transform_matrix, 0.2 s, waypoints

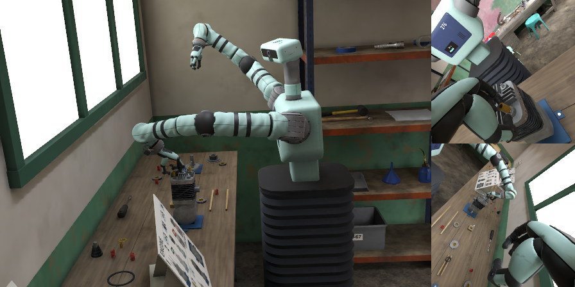R 441 -439 550, 9 -2 -100, 34 94 1, 12, tips 14 22 91, 14 57 92, 6 36 63. L 504 150 224, 0 1 -100, 97 24 0, 10, tips 15 -23 90, 14 -55 91, 5 -36 62. Base. Camera 191 1995 886, 7 -96 -28, -100 -5 -7
right matrix: -0.937 0.339 0.088 0.441 0.338 0.941 -0.025 -0.439 -0.091 0.006 -0.996 0.550; gripper: 0.012; thumb: 0.014 0.022 0.091; index: 0.014 0.057 0.092; middle: 0.006 0.036 0.063
left matrix: -0.241 0.971 -0.002 0.504 0.970 0.241 0.012 0.150 0.012 0.001 -1.000 0.224; gripper: 0.010; thumb: 0.015 -0.023 0.090; index: 0.014 -0.055 0.091; middle: 0.005 -0.036 0.062
base: 0.000 0.000 0.000

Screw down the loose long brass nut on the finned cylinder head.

right matrix: -0.937 0.339 0.088 0.440 0.338 0.941 -0.025 -0.439 -0.091 0.006 -0.996 0.551; thumb: 0.015 0.021 0.090; middle: 0.006 0.036 0.062
left matrix: -0.655 0.755 -0.003 0.504 0.755 0.655 0.004 0.151 0.004 0.000 -1.000 0.224; gripper: 0.004; thumb: 0.015 -0.027 0.090; index: 0.014 -0.050 0.091
